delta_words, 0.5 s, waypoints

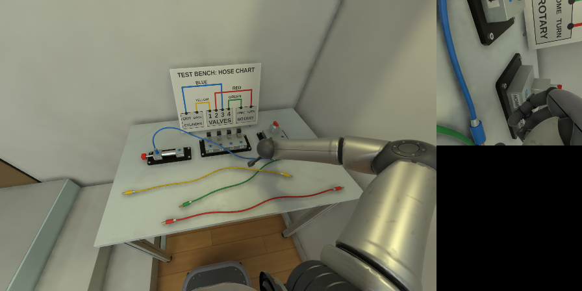R 248 542 431, 55 84 1, -1 0 100, 14, tips 14 21 90, 14 58 91, 6 37 62, -9 34 55. Base. Camera 581, 0 74 67, 100 0 0

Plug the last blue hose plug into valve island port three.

R right 8 down 31 away 9 tipaway 0 close 1t500501501i500499501m500500500r500500500 B500500500
